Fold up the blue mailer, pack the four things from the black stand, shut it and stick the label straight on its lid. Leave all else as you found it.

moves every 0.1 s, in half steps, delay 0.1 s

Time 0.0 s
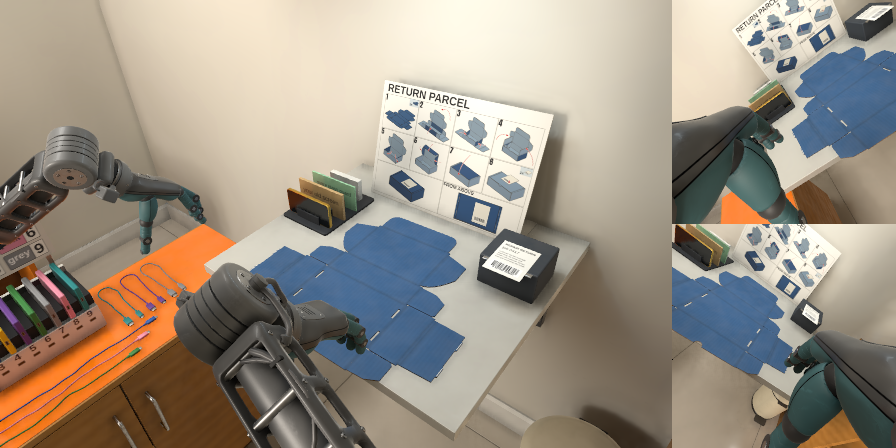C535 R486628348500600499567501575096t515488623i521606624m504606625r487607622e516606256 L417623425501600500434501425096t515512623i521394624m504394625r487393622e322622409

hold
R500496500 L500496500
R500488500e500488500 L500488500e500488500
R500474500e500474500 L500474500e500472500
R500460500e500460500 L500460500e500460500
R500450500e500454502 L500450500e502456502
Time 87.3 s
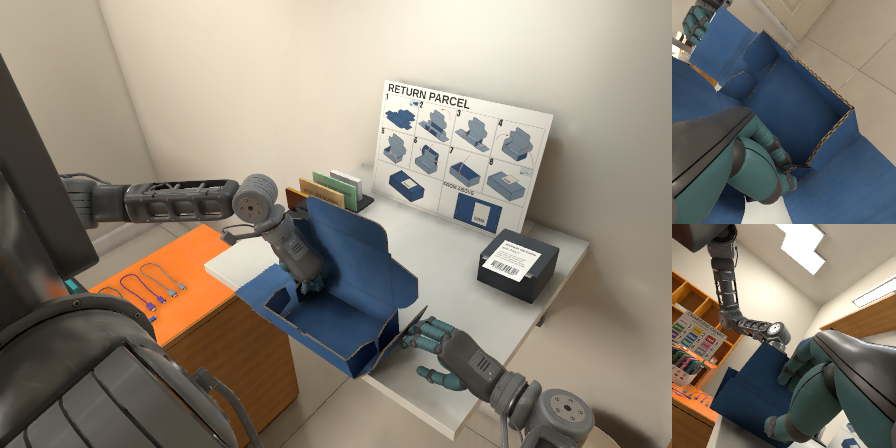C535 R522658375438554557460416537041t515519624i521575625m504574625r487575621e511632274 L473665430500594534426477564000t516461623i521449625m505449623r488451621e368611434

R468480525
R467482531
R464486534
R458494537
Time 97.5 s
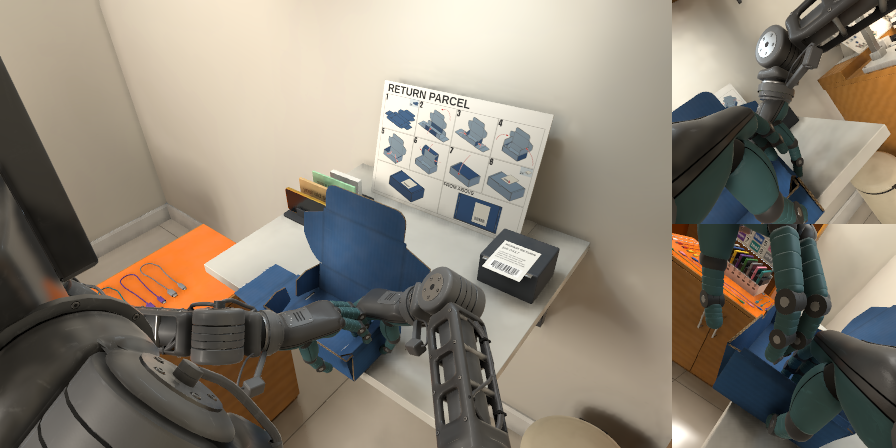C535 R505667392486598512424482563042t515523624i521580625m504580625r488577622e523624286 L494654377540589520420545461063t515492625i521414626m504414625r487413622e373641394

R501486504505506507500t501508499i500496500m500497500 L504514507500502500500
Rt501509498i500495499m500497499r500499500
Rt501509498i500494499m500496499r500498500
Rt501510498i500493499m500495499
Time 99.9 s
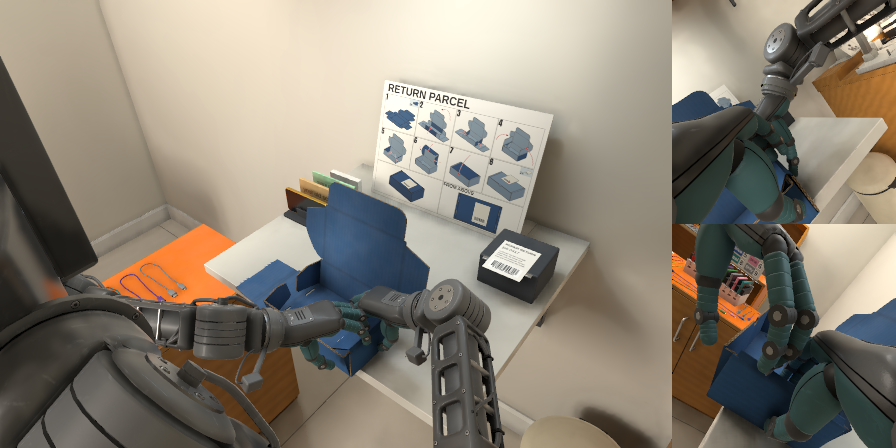C535 R505667395478595521430470565049t515518625i520582625m505582625r488579622e520626284 L494658380541589518418545464053t515485624i521418626m504416625r487417622e371640398

L507512503t499499500i500505500m500505500r500505500
L505514503m500505501r500504500
Rt501501500 L503522504t500496500i500505500m500504501r500505500
Rt500499500i501496500m499496500 L503530504t500497500m500504501
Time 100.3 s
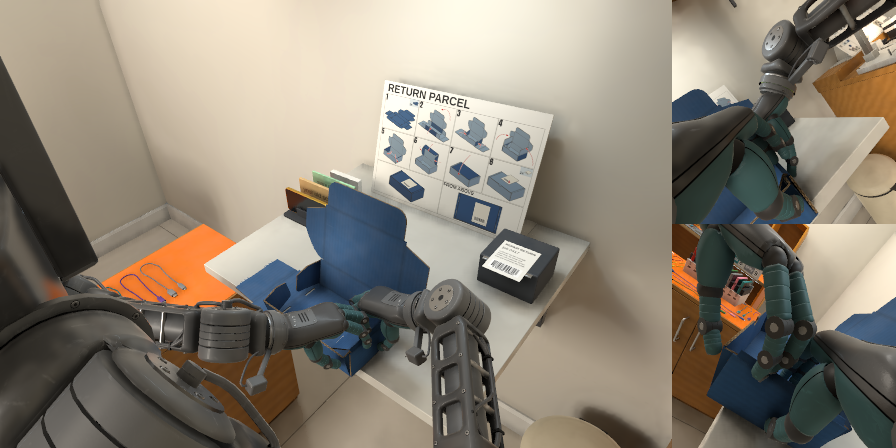C535 R505667395478595521430470565049t516518624i520583625m505583625r488579621e520626284 L496658381543588519419547464046t515483624i521423626m504422624r487422622e371640398

Rt500503500i501498500m499499500r500498500 L501536504
Rt500507499i501496500m500498500 Lt500501500
Ri500498500 L497532505497500507500
Ri500497500r500498500 L497532505
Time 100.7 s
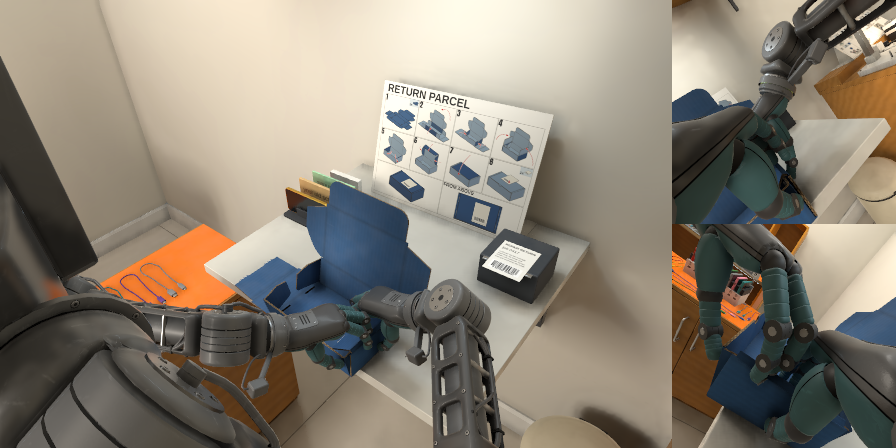C535 R505667395478595521430470565047t516519624i521581625m504581625r488578622e519626284 L496659381544587520420549465044t515482624i521425626m504422622r487425622e371640397

Rt500504500i500498500
Rt500503500i500499500r500499500 Lm500499503
Rt500502500 Lt501490499i500506499m500500503
Rt500501500m499500500 Lt502478495i500513497m500504502r500502500
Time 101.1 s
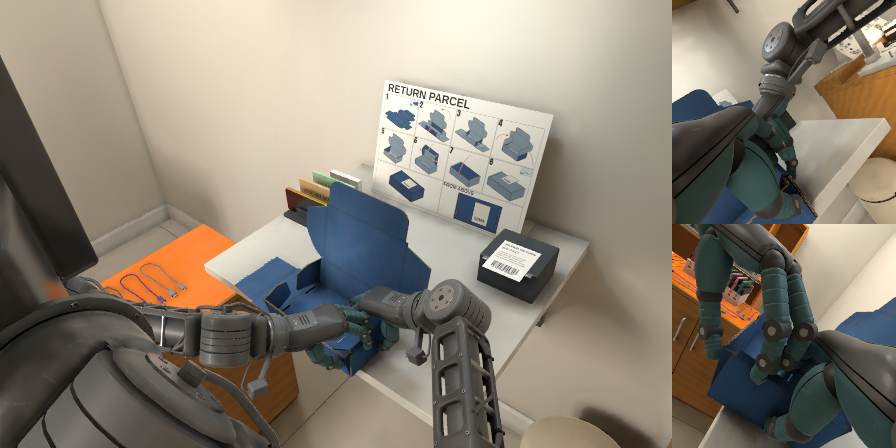C535 R505667395478595521430470565047t516519624i521581625m504581625r488578622e520626284 L496659381545587520420549466044t515483624i521425626m504422622r487425622e371640397

Ri499500500 L500528508t503466489i499520494m500508501r500503500
L502528510t503464485i499519493m500511500r500503500
Rt500501500i501500500 L502526512t502480492i500509497m500509501
Ri501500500m501500500 L502524512t501485495i500506499m501513501r500504500
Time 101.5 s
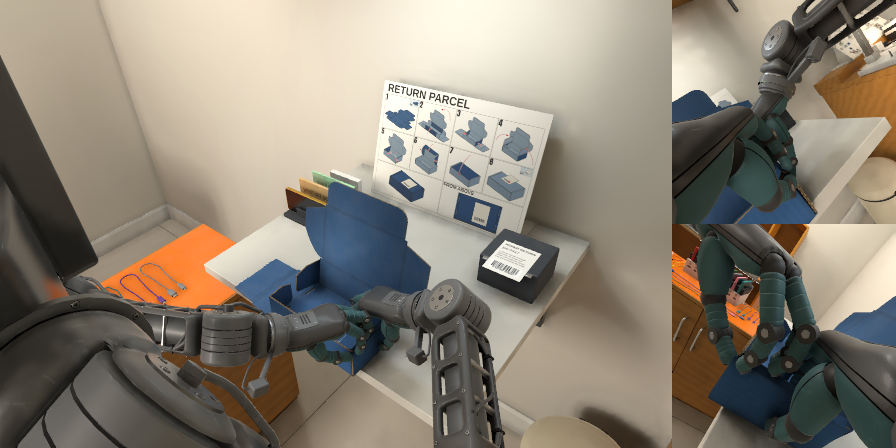C535 R505667395478595521430470565048t515519624i520581625m503581625r488578622e520626284 L497659381545587520420549466017t517463620i520442621m503420622r488428622e371640397

L503524514495500507500t500490497i500502501m501511502
Lt499495499m501512501r500505500
Rt501501500 L498526509t498500500i500499501m501510501
Lt498505501i500496501m500508501
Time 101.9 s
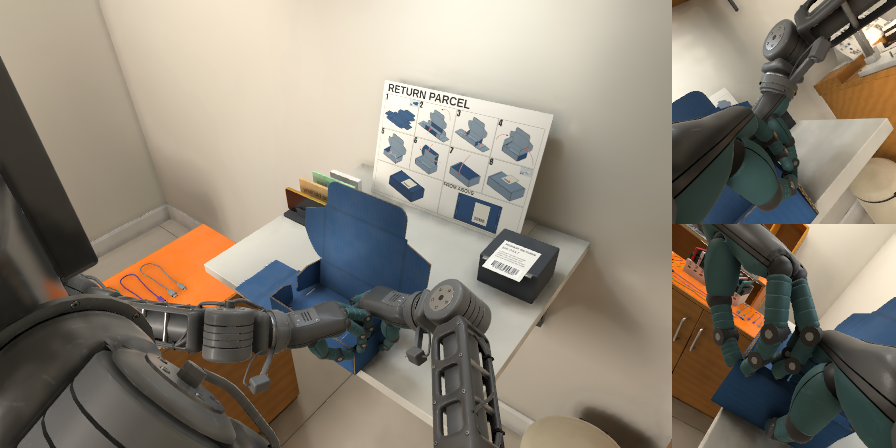C535 R505667395478595521430470565048t515518624i521581625m504581625r488578622e520626284 L497659382545587519420549466016t518463621i521442623m504421623r488433622e371640398

Lt498506502i500494502m500506502r500501500
Rr499500500 Lt498504502i500496502m500507502r500502500
R498504502497500496500t501507499i500497500m500498500r500499500 Li500499501
R500510510490496490500t501508499i500496500 Lt499500500
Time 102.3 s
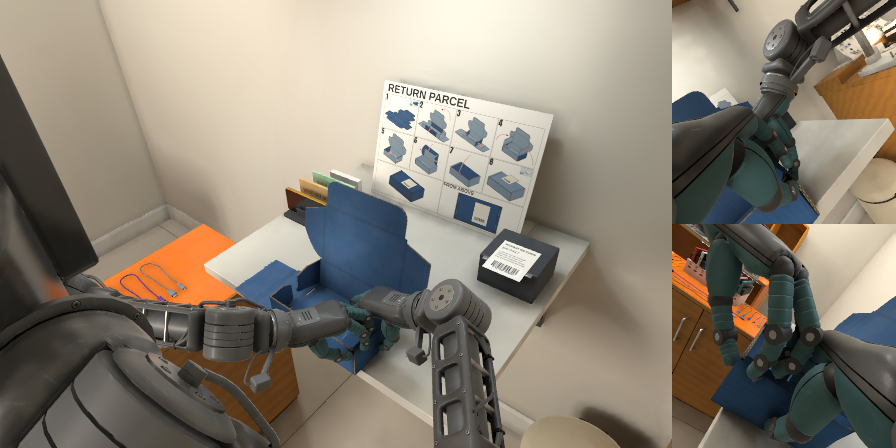C535 R505667395478595521430470565048t515518624i521581625m504582625r487578622e520626284 L497659382545587519420549466024t516468623i521437625m504422623r488435622e371640398

R501516514484496483500
R498516513479496478500i500497500m500498500r500499500 Lt499499500
R497516507482498479500t499508499i500496500
R498512502486500482500t498509499
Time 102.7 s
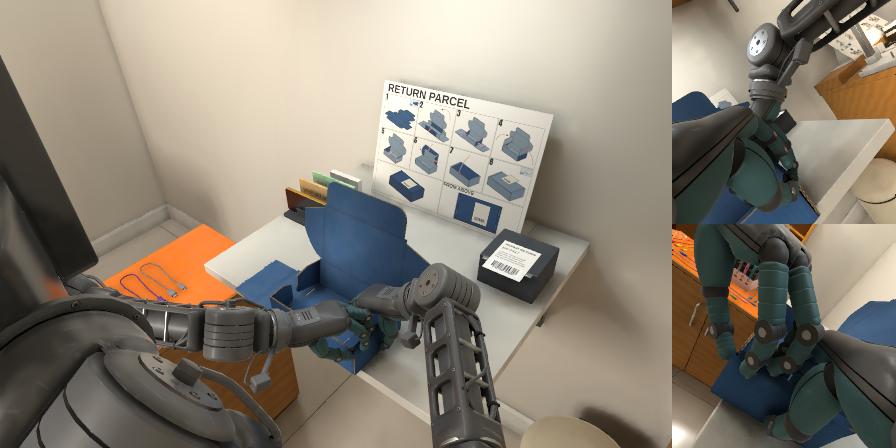C535 R505669396489599509426486566045t517520624i521580625m504580625r487578622e521624289 L497658382545587519420549466023t516468623i521438625m504423623r488436622e371640398

R502510500489500488500t497510498i499495499m500497499r500498500
R504510497493498493500t497511498i499495499r500498500 Lm500507501
R505510495495496497500t497512497i500493499m500496499 Lr500501500
R507508495498496498500t497513497r500497500 L497528505
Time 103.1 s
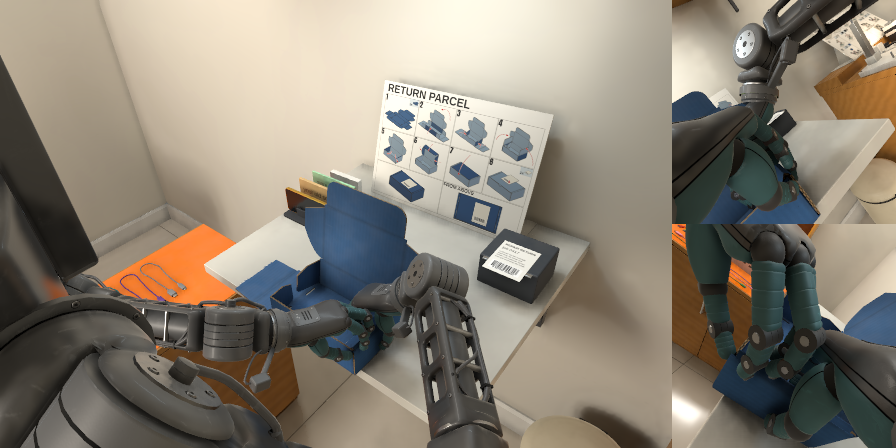C535 R506670396496600504425494565043t517522624i521579625m504580625r487579621e523623292 L497658382545587519420549466023t516468623i521438625m504423623r488436622e371640398

R509508492500496500500i500492499m500495499
R511506492501496504500t497513497i500490499
R512506489503496506500t497513497m500494499r501496500
R514506489506494509500t496513497i500487499m500493499
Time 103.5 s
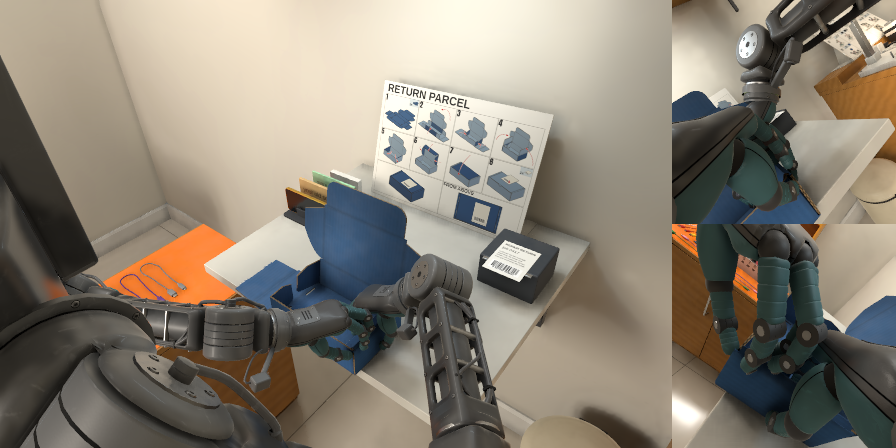C535 R506670396494600505423492563041t518525623i521581625m504581625r487580621e523623292 L497658382545587519420549466023t516468624i521438625m505423623r488437622e371640398

R514506489505496507500
Rt496513497i500484498m500490498r501495500
R509504492t496514497i500482498
R509504492
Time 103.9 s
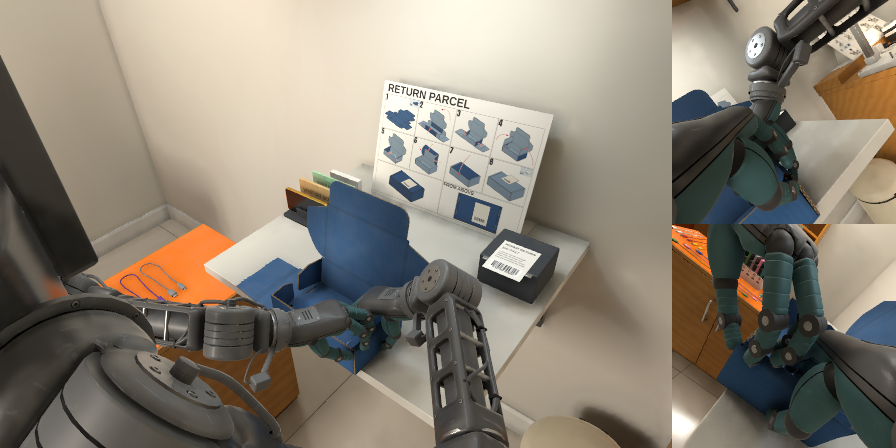C535 R507670395490599509422487561040t518527623i521582626m504581626r487580621e523623291 L497658382545587519419549466023t516468624i521438625m505422623r488437622e371640398

R509504492500498500500t495515496i500481497m501489498r501494499
Rt495516495m501489497
Rt495517494i500480496m501488497
Rt495518494i500479496
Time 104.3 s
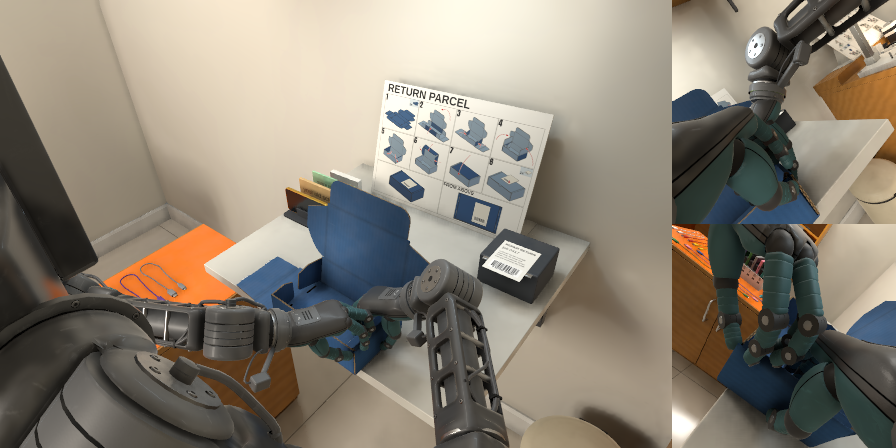C535 R507670395490599509422487561039t518527623i521582626m504581626r487579621e523623291 L497658382545587519419549466023t516468623i521438625m505422624r488437622e371640398

Rt495519494r501494500
Rt495520494i500478496m501488497
Rt495521493
R507504495t497511497i500489499m500494499r500497500
R503502495t501500500i499500500m499500500r500500499
R502502498t500498500i500502500m500502500r500502500
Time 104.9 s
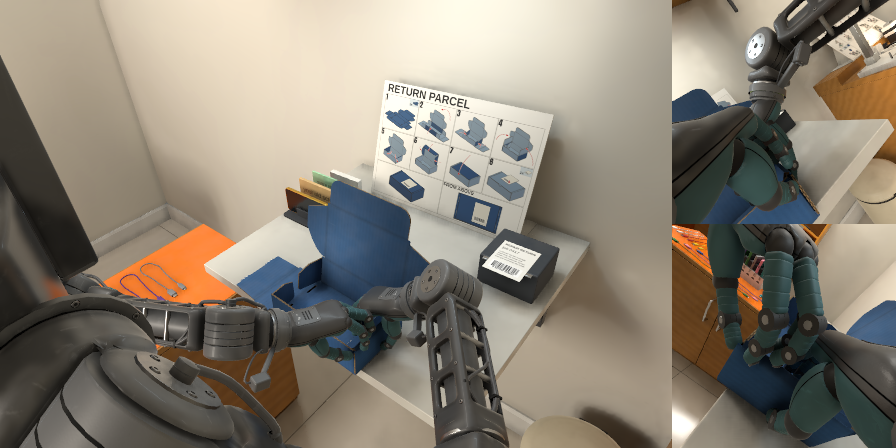C535 R507670395490599509422487561040t518527623i521582626m504581626r487580621e523623291 L497658382545587519419549466023t516468623i521438625m505422624r488437622e371640398

R498502500t500498500i500501500r500502500
R496500501500504502500
R493496504503510506500
R491494504505512507500
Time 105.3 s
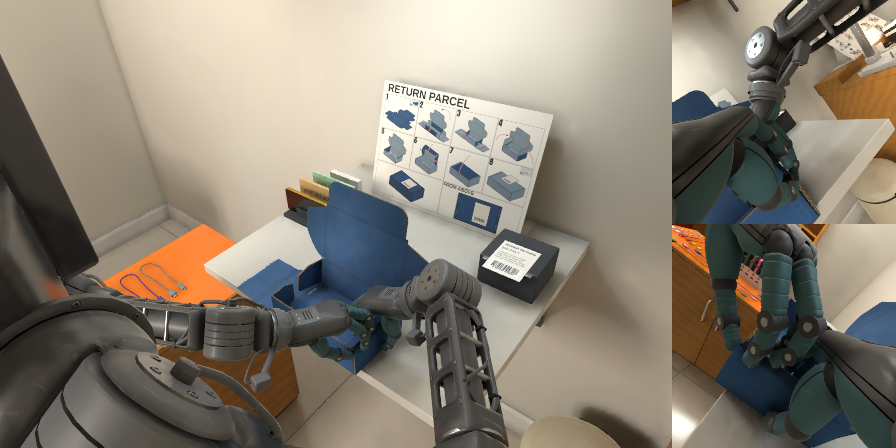C535 R507670396490599509423487562046t518524623i521585626m504584626r487582621e522624291 L498658382545587519420549466023t516468624i521438625m505423623r488437622e371640398

R493494504508510511500t499502500
R496492503511508514500r501499500
R500488500516504517500t498498501i500496500r501500500
R502490498515502515500 L494524503r500499500
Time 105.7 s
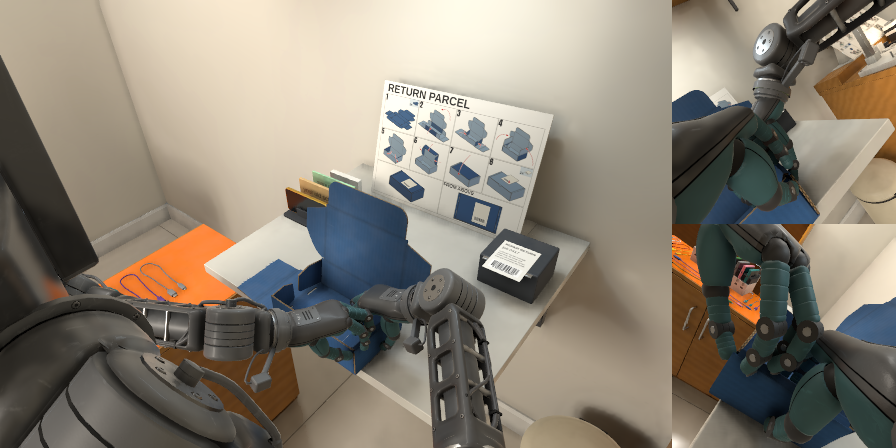C535 R506668396483597516429477566051t517518624i521584626m504584626r488582621e521625288 L498659382545587519420549466023t516468624i521438625m504423623r488437622e371640398

Ri500496500 L494518503t499504500i500497500m500507502r500496500
R500500500503500504500t500504499i500500499 L494512501t499510501i500490501m500504502r500490500
Rt500508499i500498500m500498500r499499500 L496508499497498507500t499512501i500489501r500490500
Rt500509499 L496504499t500512501i500488501m499500501r500490500
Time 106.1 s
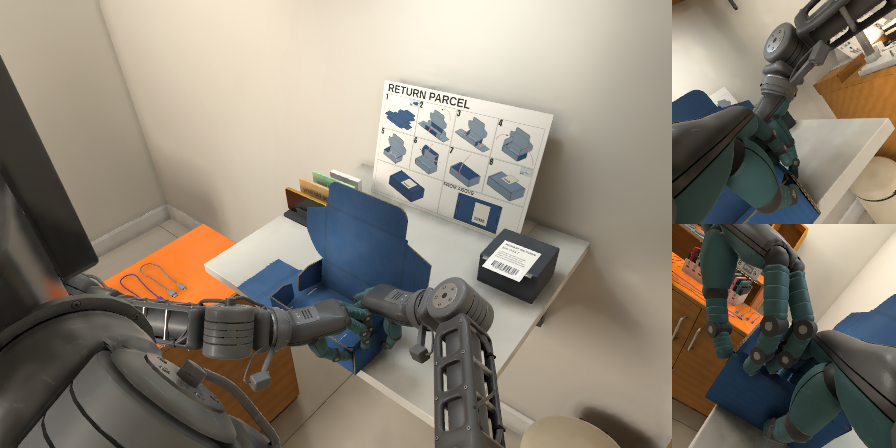C535 R506667396477595522431469565051t516517625i521582625m504583626r488582621e519626286 L497658382544588519419548465032t515474624i521432625m505422625r488430622e371640398

Rt500508499i500497500 L495498497i500493500
Rt500506499m500498500 L495492497t500507500i500494500m499499500r500494500
Rt500503499m500498499 L497488496498498502500m500499500e507498505
Rt500501500 L495476495497494505500t500505500i500495500m500496500r500495500
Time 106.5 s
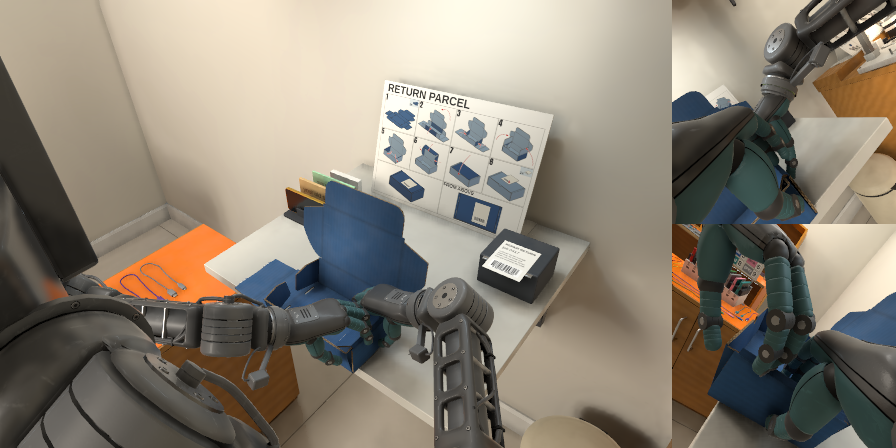C535 R506667396477595522431469565045t516522624i521581625m504582626r487582621e519627286 L496657382542589518418546464048t515485625i521422626m503422626r488421622e372640398

Rm500499500 L486460491496488509500
Ri500499500 L476444491492484512500t500505500i500495500m500495500r500495500
Rt501501500 L470438494489480514500r500497500
L461446522482478514500t500505500i500496500m501495500r500495500
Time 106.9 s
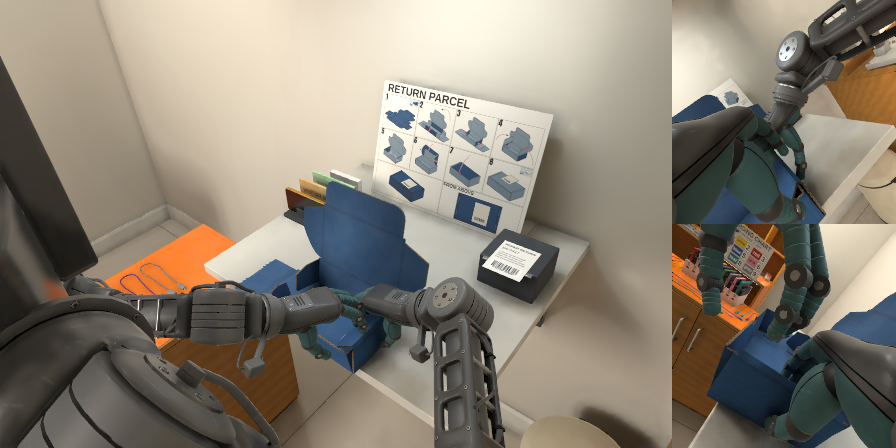C535 R506667396477595522431469565045t515520624i521580625m504581625r487582621e519626286 L492648380535592518419539455058t515490625i521417626m503417626r487416622e375641396

L453464560474478511500r500497500e483496509
L444482597465478509500t500505500i500495500m500495500r500495500e456490527
Rt499500500 L439488614460476506500e445486531
L446494608460478504500t500505500i500495500m500495500r500495500
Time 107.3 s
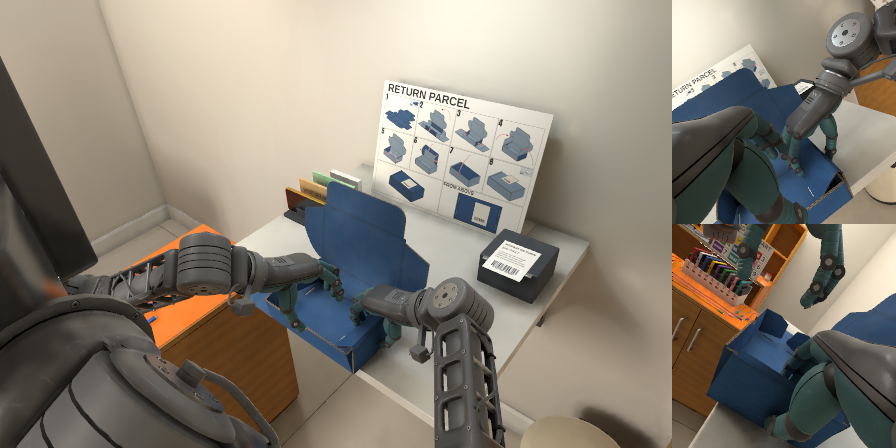C535 R506667396477595522431469565046t516520624i521580625m504581625r487582621e519626286 L482642393526597503425522437068t515495625i521412626m504412626r487411622e373640397

L457498594462482501500
L472502583465486497500t500505500i500495500m500495500r500495500
Ri500500501 L480506575466488494500
Ri500500501 L485508570466490492500t500506500i500494500m500494500r500494500
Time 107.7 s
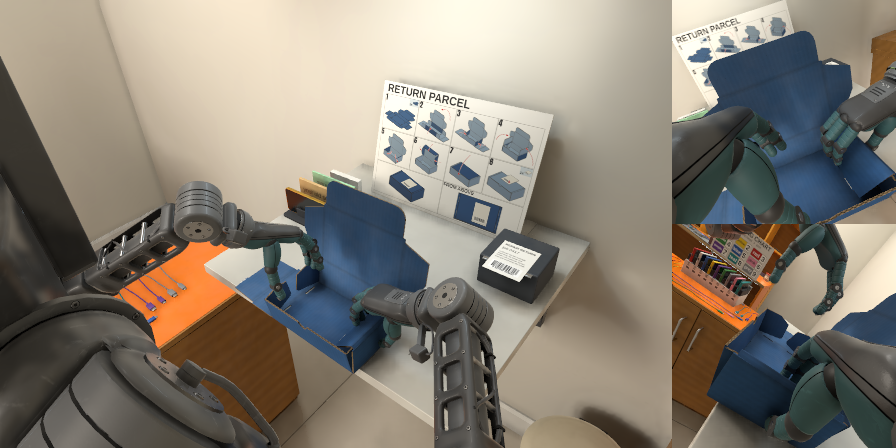C535 R506667396477595522431469565046t515520625i521581625m504581625r487582621e519626286 L474641411527594480434504425079t515500625i521406626m504406626r487406622e363638401

Ri500499500 L487510568464492493500
Ri500500499 L489512567466492492500t500506500i500495500m500494500r500494500
L490510565468492492500
L493508548475494495500r500498500
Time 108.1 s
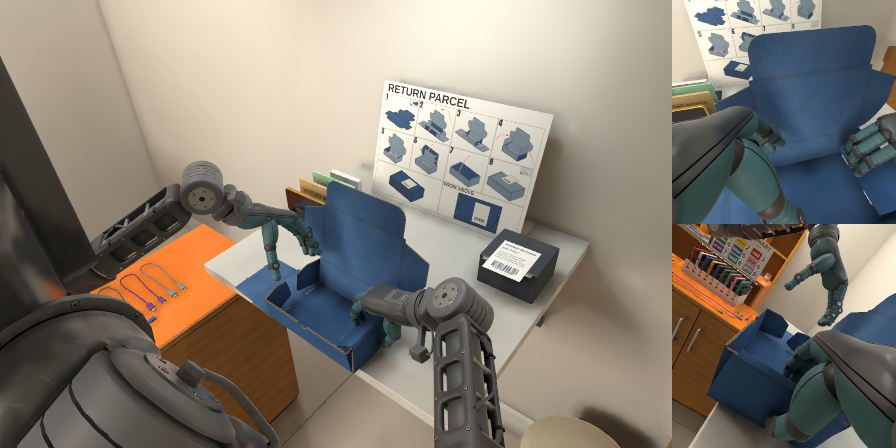C535 R506667396477595522431469565046t515520625i521581625m504581625r487582621e519626286 L472643424534585460438488422092t515507625i521399626m504400626r487399622e359636403

L496504523
hold
L500500498
hold
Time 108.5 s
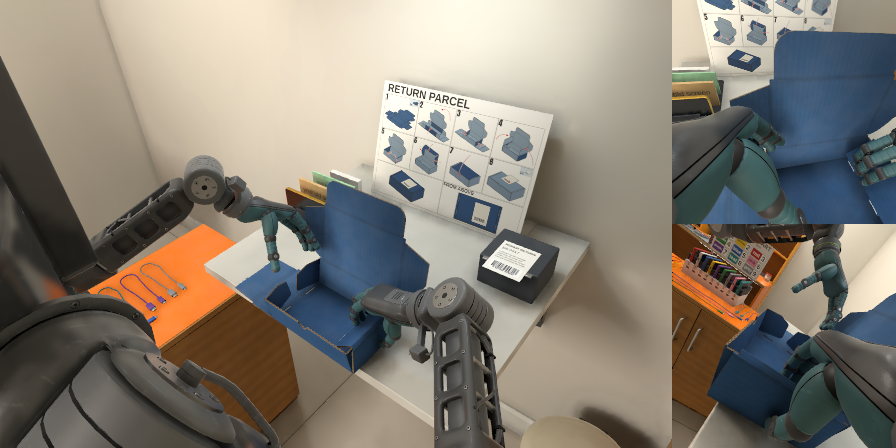C535 R506667396477595522431469565046t515520625i521581625m504581625r487582621e519626286 L471643429536581453439482423094t515508624i521399626m504399626r487398622e359636404

Lt500501500i500498499m500500499
Lt500507498i500490496m500495498r500498499
Lt500517492i500481490m500485493r500490495
Lt501524486i500473483m500478488r500484492
Lt501521485i500477483m500478486r500475485
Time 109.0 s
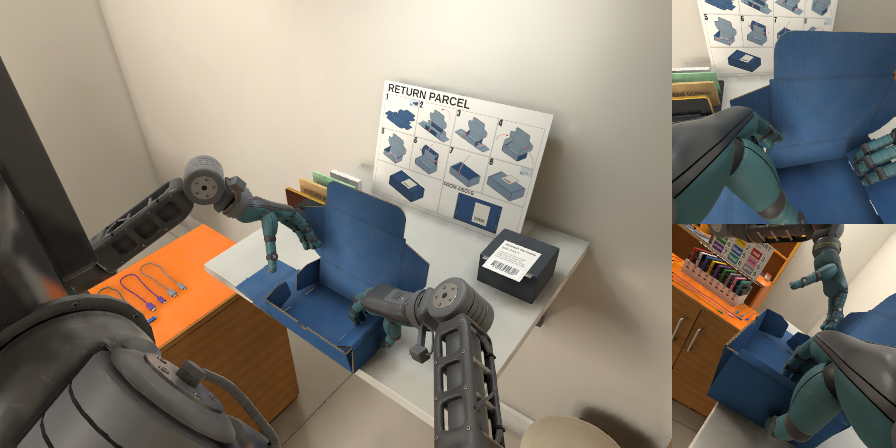C535 R506667396477595522431469565046t515520625i521581625m504581625r487582621e519626286 L471643429536581453439482423096t515519620i521389622m504389621r487393619e359636404

Lt500513489m500485489
Lm500491493r500488491
Lt497502498r500495496
Lt499500499m500497498
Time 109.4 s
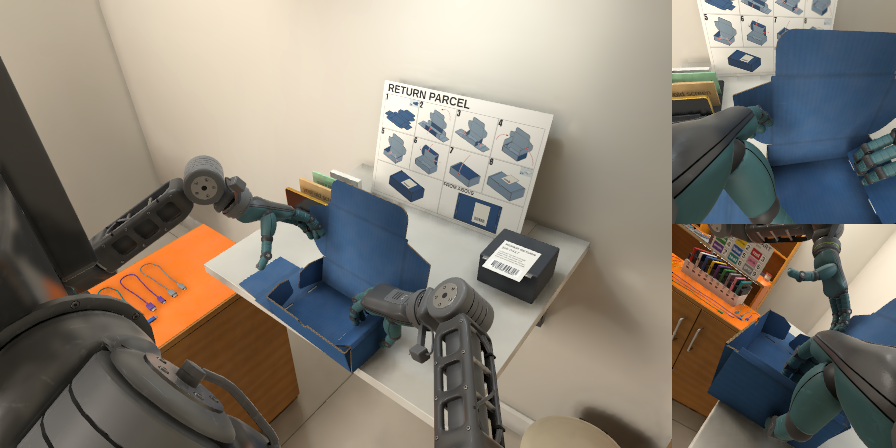C535 R506667396477595522431469565046t515520625i521581625m504581625r487582621e519626286 L471643429536581453439482423096t515536607i521370607m504370608r487370605e359636404

L498502500497498496500t500497502i500501501m500501500r500504504
L492504502493498493500t501490507i500506504m500504502
L488508502490498492500t501483511i500511506m500507503r500505504
L486508503490500492500t501472514i499517508m500510504r500503502
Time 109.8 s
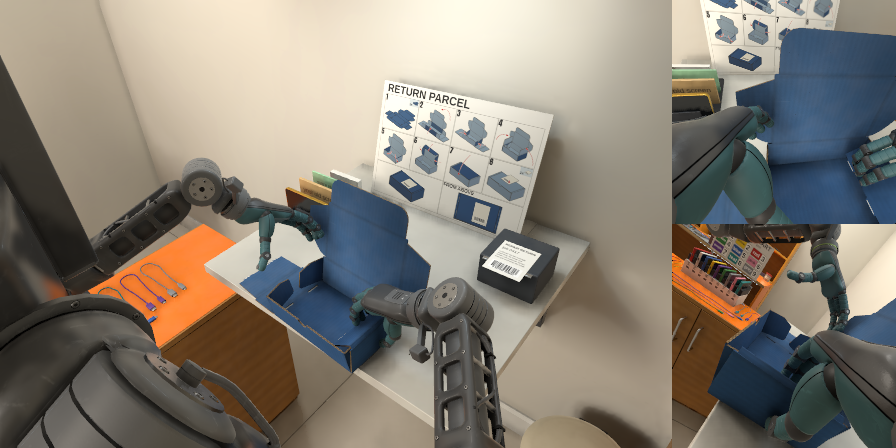C535 R506667396477595522431469565046t515520625i521581625m504581625r487582621e519626286 L470644429539578451439482423096t515531611i521374609m504372609r487373608e358636402

L486510503490500492500t500505498i500500502m500502503r500505504
L486508503490498492500t500505499i500502505m500507508r500505504
L488512502490498492500t500506499i501502505m500506508r500510507
L492516502493498493500t500496503i500504503m500509507r500505504
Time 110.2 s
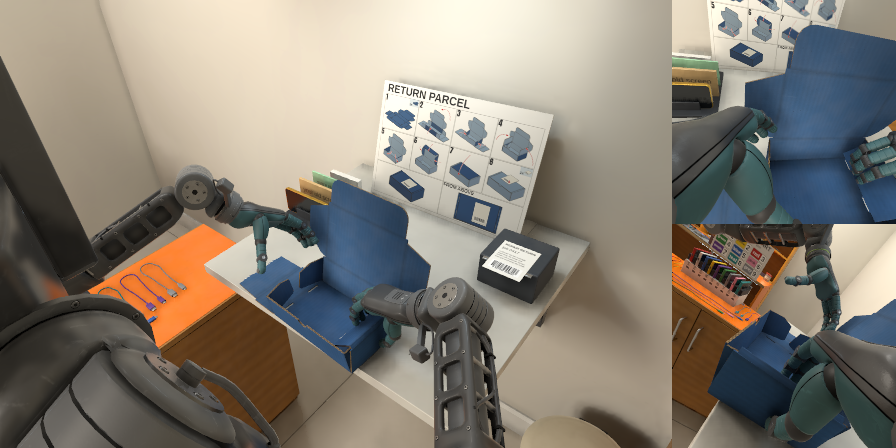C535 R506667396477595522431469565046t515520625i521581625m504581625r487582621e519626286 L468645429544572446439480423096t515525616i521380616m504379616r487379613e354636399

L498526500495500495500i500505503m500504503r500505503
L504536499t500501499m500502502r500502502
L505540495498500500500t500500499m500501501
L500538490498498500500t500499500m500501500
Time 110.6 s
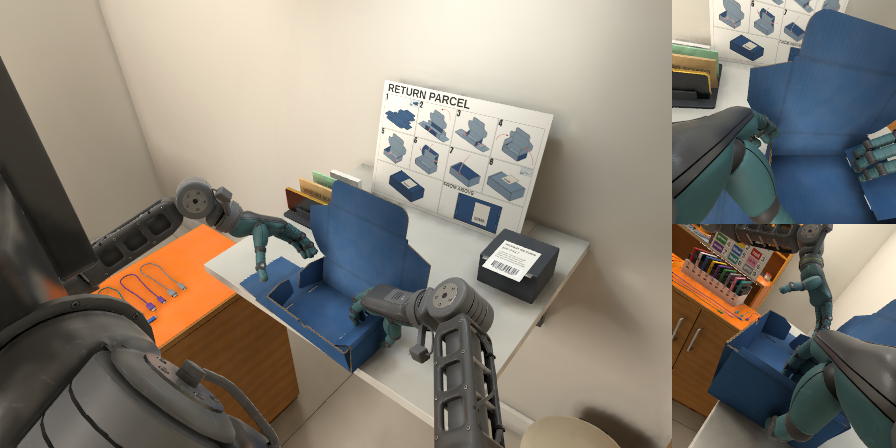C535 R506667396477595522431469565046t515520625i521581625m504581625r487582621e519626286 L468651429546569444438480424096t515521618i521386620m504385621r487385617e352637397

L493530485500496500500t500495502i500504502m500503501
L488524482502496500500t500491503i500506502m500504501
L488522480504496497500t500491503i499507502
L490526482506494497500t500503499i497499499m500498499
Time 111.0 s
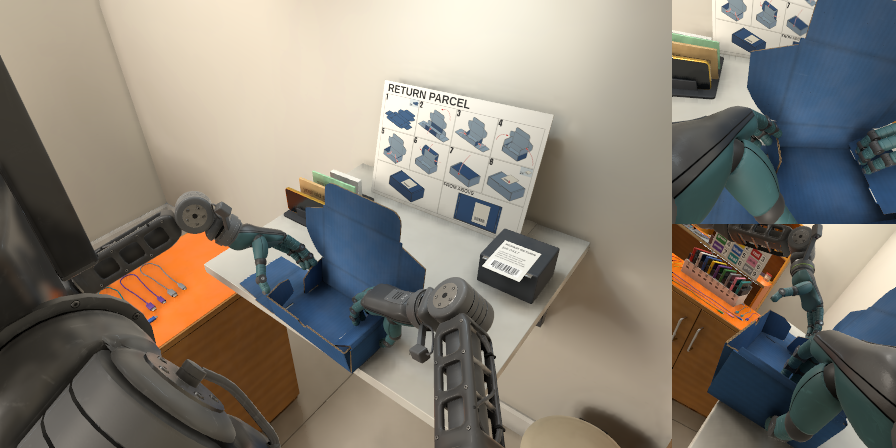C535 R506667396477595522431469565046t515520625i521581625m504581625r487582621e519626286 L466656427548569446440481422096t515515620i523389621m504389622r487385618e350638393

L493522485506494497500
Li496495498m500496499
hold
Li494498499
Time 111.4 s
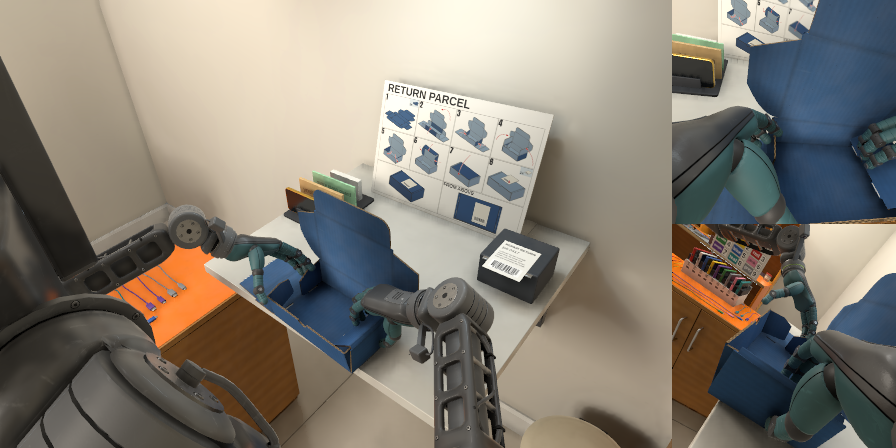C535 R506667396477595522431469565046t515520625i521581625m504581625r487582621e519626286 L466658425551570450442486420096t515519619i525387620m503385620r487385618e347638387

Lm501500501
Li493498499
L500514498506500497500i492498499m502501501
L502524498520498486500
L501528496525496483500i491498499
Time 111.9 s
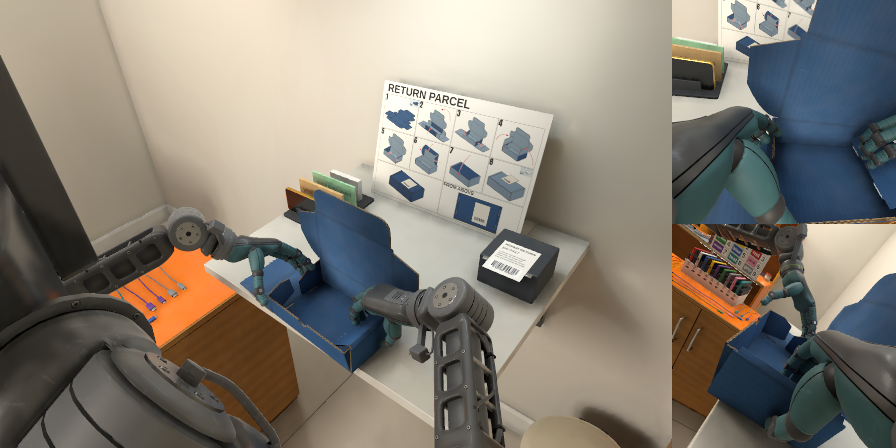C535 R506667397477595522431469565046t515520625i521581625m504581625r487582621e519626286 L466659425553571454441491419096t515519619i524387620m502385621r487385618e346638386

L503526495523494483500i491498498m503502501
L506522497518492488500i490499498m504502501
L507520496515490491500
L507520495515490491500m505504501
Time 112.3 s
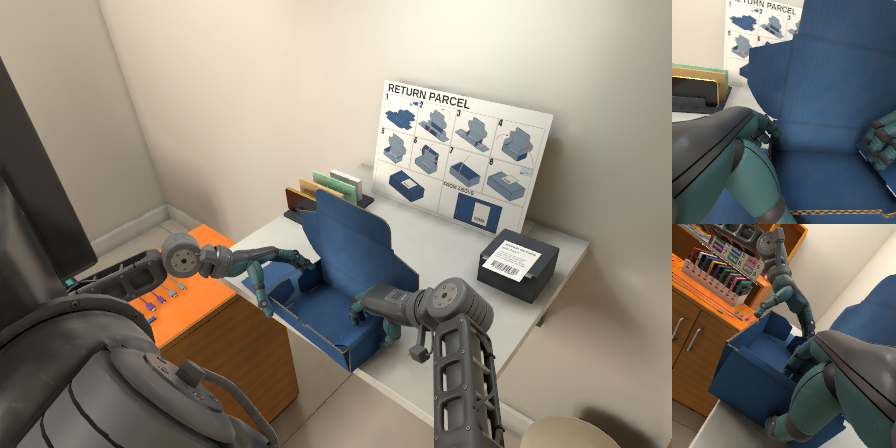C535 R506667396477595522431469565046t515520625i521581625m504581625r487582621e519626286 L467663425564570469445513417096t515519619i523386619m502384621r487385618e343639378

L507518495513490491500i490500499m506504501
L506516497507492495500
Lm507505502
hold
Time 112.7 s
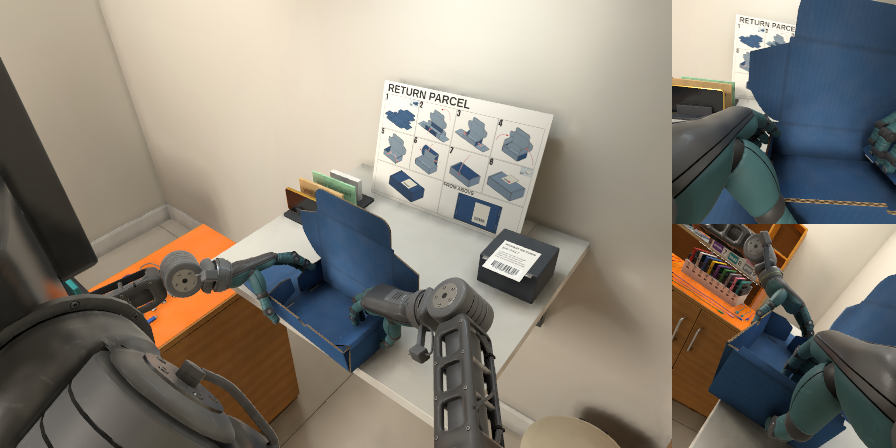C535 R506667396477595522431469565046t515520625i521581625m504581625r487582621e519626286 L468665425570569479452524416096t515520619i522386619m502385620r487385618e344640369

Li490501499m507505502
Li492501500r500501500
L504510501t500496502i497502501m503503501r500506503
L505514503496504501500t500493503i498503502
L505514507i498503501m502503501r500504502
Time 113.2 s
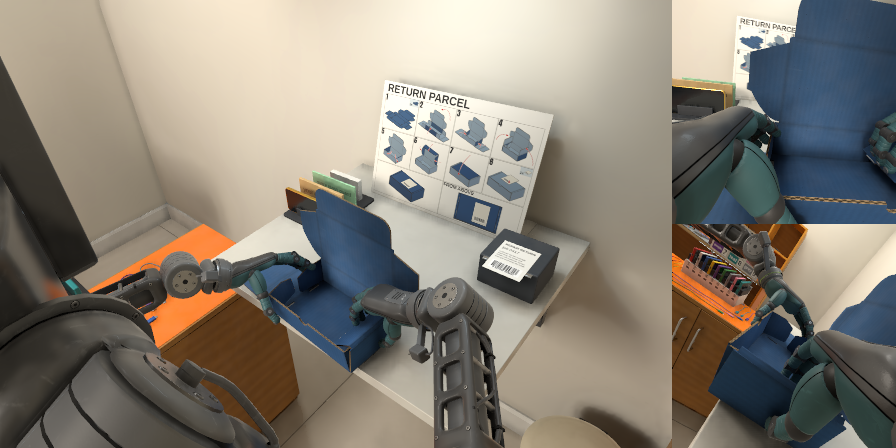C535 R506667396477595522431469565046t515520625i521581625m504581625r487582621e519626286 L468665425570569480452524416096t515519619i523387620m502385621r487387618e344640369

L502508508t500495501i497503501m501504501r500502501
L501504506496502503500t500497501i497503501
L501502506
Lt500498501i497502501m501504502
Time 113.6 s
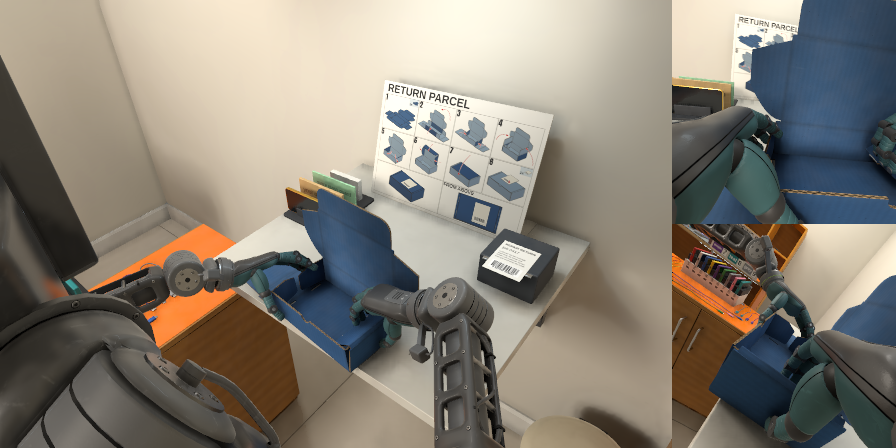C535 R506667396477595522431469565047t515520625i521581625m504581625r487582621e519626286 L469666426570568479451524416096t515512621i524389621m503385621r488391621e344640372

L500502502t500499500r500501500
Li497501501m501504502r500501501
Lt500498501i497502501
Lt500496502i497503501m501505502r500501501
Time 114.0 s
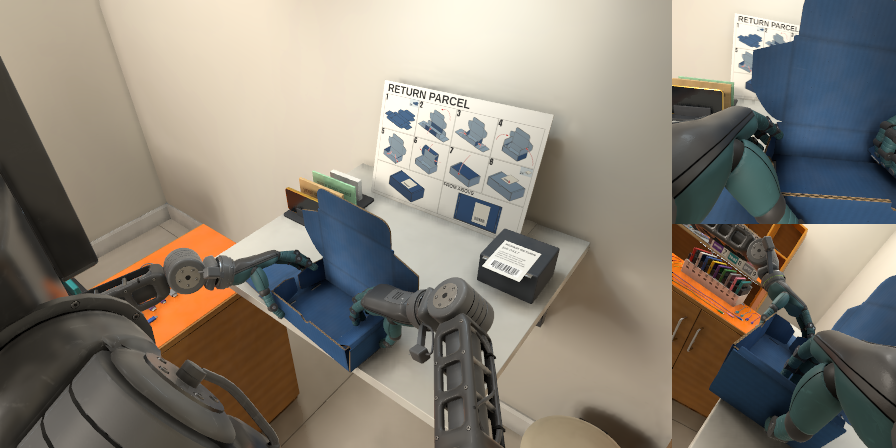C535 R506667396477595522431469565047t515520625i521581625m504581625r487582621e519626286 L469665427569569478450523416096t515512622i524390622m503387622r488392621e344640373

R496504501497504496500t500506499i500497500m500498499 Lt500494502i497504501m501505502r500502500
R493508504493510493500t500508499i500496500r500499500 Lt501493502i497504501m501506502
R493510505485510487500i500496500 Lt501492502i497504501
R491512506480508483500t501508499i500497500m500499500 Lt501492502i497504502m501507502r500501500
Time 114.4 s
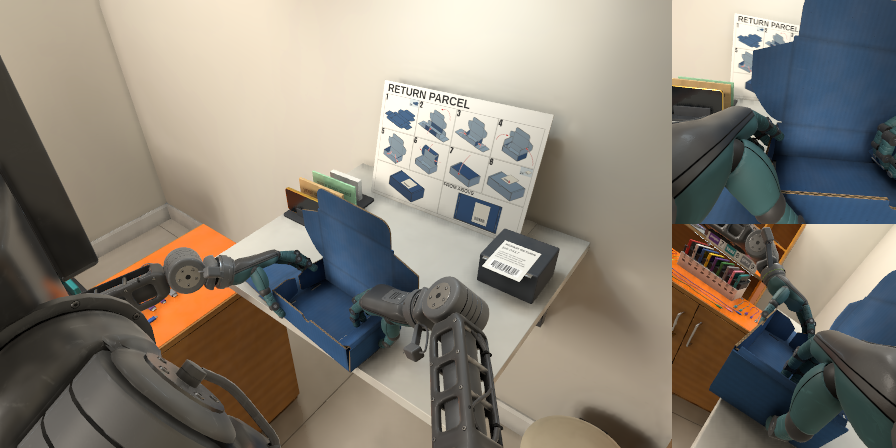C535 R506668396481596519432473569043t514521624i521579625m504579625r487581621e520626285 L469665427569569478450523416096t514510623i524393623m503387622r488394622e344640373

R493514505480504482500t502509498i500496500m500498500r500499500 Lt501491502i497505502
R493514504482502481500t502511498i500496500 Lt501488503i497508503m501513504r500503500
R494512501485498485500t501511498i500495500m500498500r500499500e512488520 Lt501483504i497511503m501513503r500506500
R498510498490496490500t501512498m500497500r500498500 Lt501481504i497512503m501515503r500508500
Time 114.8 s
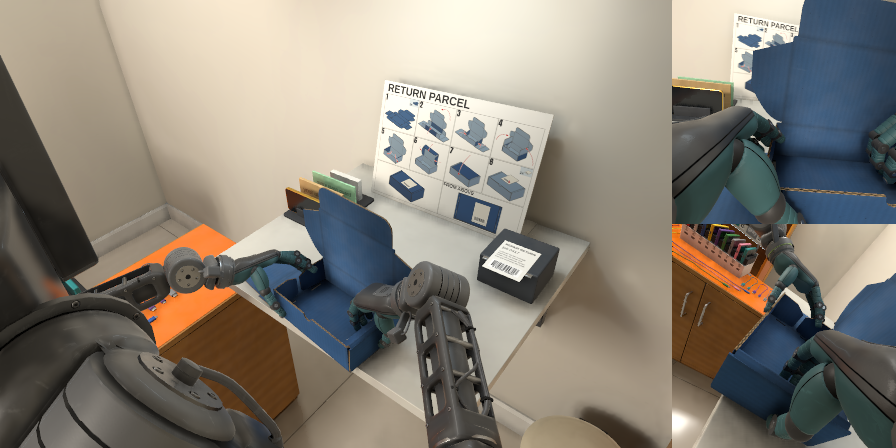C535 R506669397495600507432491573041t515522624i521578625m504579625r487580621e522624289 L469665427569569478450523416096t514509624i523398625m502389624r488397622e344640373

R501508496t501513497i500493499 Lt501488502i498505501m502511501
R501506494498496500500t501514497i500493499m500496500 Lt501497501i499499500
R502504491501496504500t501515497i500491499r501498500 Lt501502500i499495499m502504500
R504504491503494506500i500490499m500495499r501497500 Lt501503500r500501500
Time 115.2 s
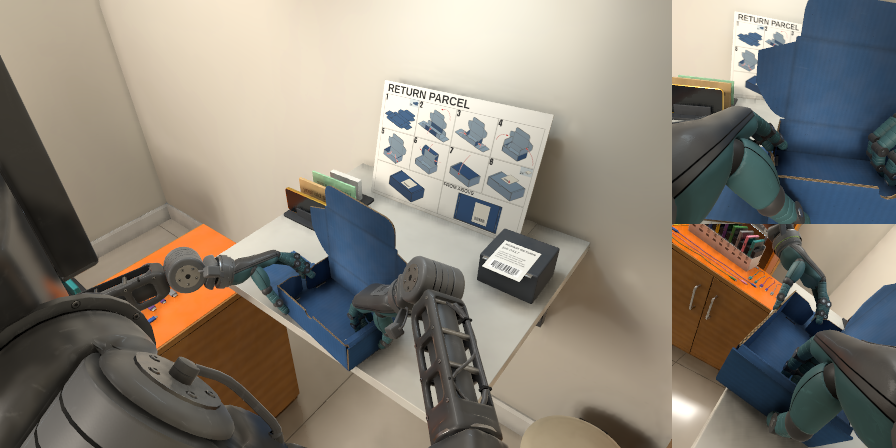C535 R506670396497600504430496571039t516525623i521578625m504578625r487580621e523623291 L468666427569569477450523416083t514499626i522406627m502397625r488403622e344640373

R506504491505494507500t500516497i500488499 Lt500503499i499495499m502503501
R506504491508492511500t500516496i500487498m500494498r500497500 Lt500509497i499490497m501497500r500489500
R505502493508494509500t499517495i500485497r500497500 Lt500511497i499488496m501496500r500491500
Li498488496m501496500r500491499
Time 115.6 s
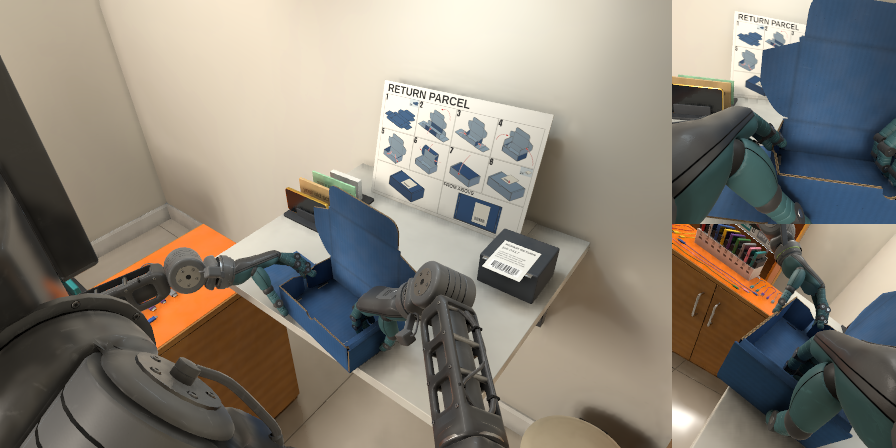C535 R507670395492599507428489568038t517526624i521579626m504578625r488578621e523623289 L469666427569569478450523416093t515506625i522401626m503394625r488398622e344640373

R500502498t498519495i500484497m501493498r500497500 Li498490496
Li498492497m502502501
Rt497521494i500483497m501492498r500496500 Li498493497
R500500500500500500500 Lm502505502
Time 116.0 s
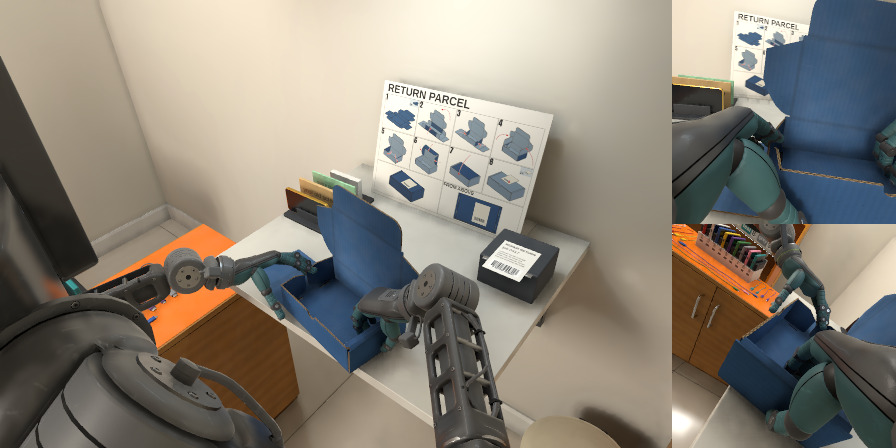C535 R507670395492599508428489568037t518526623i520579625m504577625r487578622e523623289 L469666427569569478450523416096t515513623i522395624m503389624r488393621e344640373

Rt497523494i500481497m500492498 L500500500500500500500i497493497m502506502
R500500498503498504500t497524493r501496499 Li497493497m503507502
R502500498 L502500500m503508502
Rt497526491i500480495m501491497r501496499 L502502500m503509502
